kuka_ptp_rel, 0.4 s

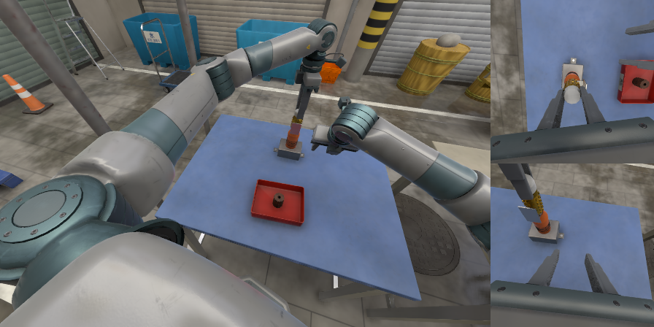R joints 73 13 -75 105 -135 93 67, 663 57 183, 53 14 -84, 27 -96 0, 58. L joints 86 24 -72 65 -101 103 159, 754 200 234, 0 0 -100, -87 -49 0, 36. Torso joints 686. Base. Camera 121 43 647, 54 36 -76, 55 -84 0

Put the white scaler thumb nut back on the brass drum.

R: PTP_REL {A1 -0.01, A2 0.00, A3 0.00, A4 -0.07, A5 0.01, A6 -0.05, A7 -0.05}
L: PTP_REL {A1 0.98, A2 0.20, A3 -2.26, A4 -0.13, A5 1.66, A6 -1.24, A7 -47.36}
L: GRIP(0.0)
